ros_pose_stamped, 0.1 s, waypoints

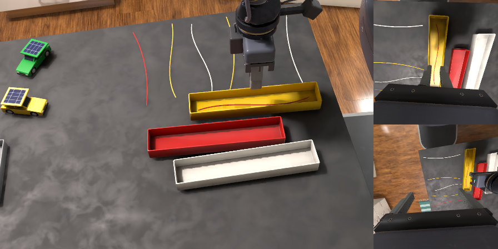R 441 -61 284, 0 0 -100, 0 100 0, 110. L 447 138 83, 0 0 -100, 2 100 0, 20. Camera 531 713 739, 5 -59 -81, -100 3 -9
right_pose: {position: {x: 0.4412, y: -0.0606, z: 0.2835}, orientation: {x: -0.001, y: -1.000, z: 0.000, w: 0.001}}
right_gripper: {position: 0.1100}
left_pose: {position: {x: 0.4468, y: 0.1381, z: 0.0830}, orientation: {x: 0.008, y: 1.000, z: 0.001, w: 0.001}}
left_gripper: {position: 0.0198}

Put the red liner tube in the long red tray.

right_pose: {position: {x: 0.4413, y: -0.0600, z: 0.2831}, orientation: {x: -0.001, y: -1.000, z: 0.000, w: 0.001}}
left_pose: {position: {x: 0.4478, y: 0.1390, z: 0.0313}, orientation: {x: 0.056, y: 0.998, z: 0.001, w: -0.001}}
left_gripper: {position: 0.0159}
